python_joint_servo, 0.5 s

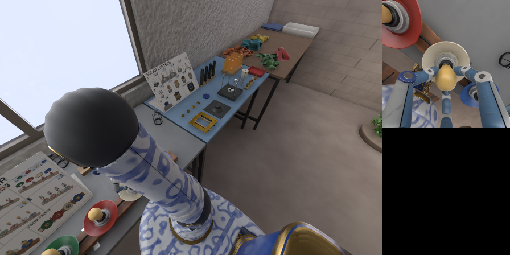R joints -45 15 -37 138 18 31 70, 356 57 949, 1 0 -100, 24 -97 0, 35, tips 0 -25 146, 22 13 147, -22 13 146. Torso joints 581. Base. Camera -12 91 1602, 40 -51 -76, -78 -62 0
arm.servo_j([-0.779, 0.258, -0.638, 2.410, 0.308, 0.535, 1.219])
arm.gripper.move(0.035)
arm.move_thumb(0.000, -0.025, 0.146)
arm.move_index(0.022, 0.013, 0.147)
arm.move_middle(-0.022, 0.013, 0.146)
torso.move(0.581)
base.move(0.000, 0.000, 0.000)

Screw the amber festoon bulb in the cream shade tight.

arm.servo_j([-1.039, 0.330, -0.928, 2.412, 0.492, 0.574, 2.159])
arm.gripper.move(0.020)
arm.move_thumb(0.000, -0.013, 0.142)
arm.move_index(0.006, 0.005, 0.139)
arm.move_middle(-0.009, 0.005, 0.140)
